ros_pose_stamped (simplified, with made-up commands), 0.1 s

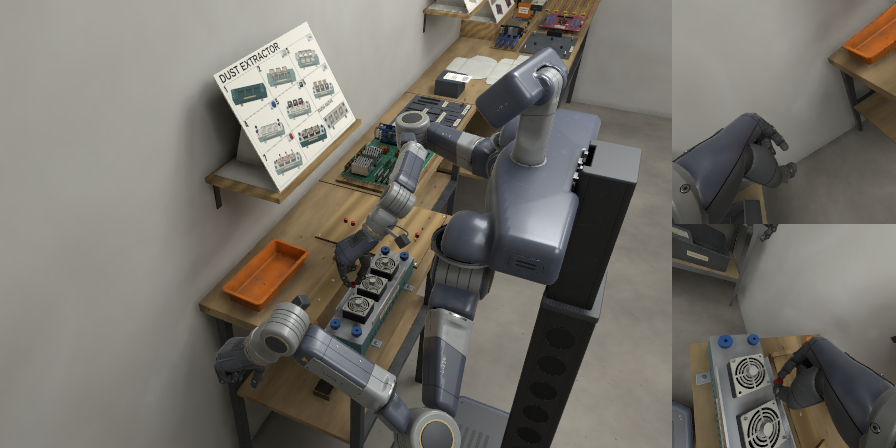R 367 82 115, 0 0 -100, 71 70 0, 2, tips 15 34 124, 16 56 125, 7 45 62, -10 42 56, -22 41 51. L 418 466 152, -1 0 -100, -100 1 1, 11, tips 15 -29 125, 15 -65 126, 7 -44 74, -10 -40 66, -21 -39 60. Base. Camera -69 1030 1064, 36 -72 -59, -90 -45 -1
right_pose: {position: {x: 0.3672, y: 0.0821, z: 0.1152}, orientation: {x: 0.384, y: 0.923, z: -0.002, w: 0.000}}
right_gripper: {position: 0.0020}
right_thumb: {thumb_x: 0.0150, thumb_y: 0.0336, thumb_z: 0.1241}
right_index: {index_x: 0.0161, index_y: 0.0563, index_z: 0.1251}
right_middle: {middle_x: 0.0068, middle_y: 0.0449, middle_z: 0.0624}
right_ring: {ring_x: -0.0099, ring_y: 0.0424, ring_z: 0.0561}
right_little: {little_x: -0.0217, little_y: 0.0414, little_z: 0.0511}
left_pose: {position: {x: 0.4182, y: 0.4659, z: 0.1523}, orientation: {x: 0.704, y: -0.710, z: -0.003, w: 0.001}}
left_gripper: {position: 0.0107}
left_thumb: {thumb_x: 0.0155, thumb_y: -0.0288, thumb_z: 0.1246}
left_index: {index_x: 0.0153, index_y: -0.0653, index_z: 0.1259}
left_middle: {middle_x: 0.0066, middle_y: -0.0436, middle_z: 0.0738}
left_ring: {ring_x: -0.0100, ring_y: -0.0400, ring_z: 0.0661}
left_little: {little_x: -0.0214, little_y: -0.0389, little_z: 0.0595}
base: {forward: 0.0000, left: 0.0000, turn_left: 0.000}

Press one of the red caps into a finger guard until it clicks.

right_pose: {position: {x: 0.3633, y: 0.0883, z: 0.1076}, orientation: {x: 0.384, y: 0.923, z: -0.001, w: 0.000}}
right_gripper: {position: 0.0000}
right_thumb: {thumb_x: 0.0159, thumb_y: 0.0453, thumb_z: 0.1203}
right_index: {index_x: 0.0180, index_y: 0.0459, index_z: 0.1213}
right_middle: {middle_x: 0.0068, middle_y: 0.0450, middle_z: 0.0623}
right_ring: {ring_x: -0.0100, ring_y: 0.0427, ring_z: 0.0560}
right_little: {little_x: -0.0214, little_y: 0.0414, little_z: 0.0510}
left_pose: {position: {x: 0.4183, y: 0.4653, z: 0.1528}, orientation: {x: 0.704, y: -0.710, z: -0.004, w: 0.001}}
left_gripper: {position: 0.0102}
left_thumb: {thumb_x: 0.0160, thumb_y: -0.0289, thumb_z: 0.1244}
left_index: {index_x: 0.0152, index_y: -0.0652, index_z: 0.1258}
left_middle: {middle_x: 0.0065, middle_y: -0.0438, middle_z: 0.0740}
left_ring: {ring_x: -0.0101, ring_y: -0.0399, ring_z: 0.0661}
left_little: {little_x: -0.0207, little_y: -0.0391, little_z: 0.0596}
base: {forward: 0.0000, left: 0.0001, turn_left: 0.000}
